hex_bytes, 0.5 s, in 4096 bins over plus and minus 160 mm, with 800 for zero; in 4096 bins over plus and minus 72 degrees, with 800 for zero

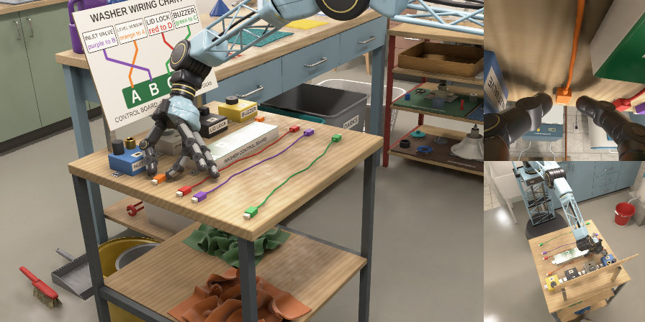R -218 591 1282, -27 78 -57, 89 -2 -46, 28, tips 0 -27 176, 30 125 157, 0 24 178, -30 125 157. Base. Camera 619, -2 41 91, 100 5 0

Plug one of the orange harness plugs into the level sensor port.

82C806831800800800DC580083C8048008008008007C980C800800800800800800
